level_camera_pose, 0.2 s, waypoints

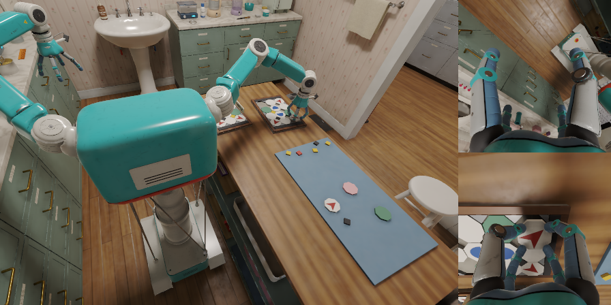R 411 720 958, 0 100 0, -43 0 -90, 43, tips 0 -27 123, 29 0 124, 0 29 123, -30 0 123. L -694 494 892, 0 100 0, 91 0 41, 126, tips 0 73 123, 73 0 123, 0 -73 123, -73 0 123. Base. Camera 768, 4 74 68, 100 -6 0
R603680490500600500457500410043t500500500i500500500m500500500r500500500 L327623473500600500591500541126t500500500i500500500m500500500r500500500 B500500500

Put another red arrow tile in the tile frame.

R603681490500600500457499410028t500522490i468500483m500467482r533500482
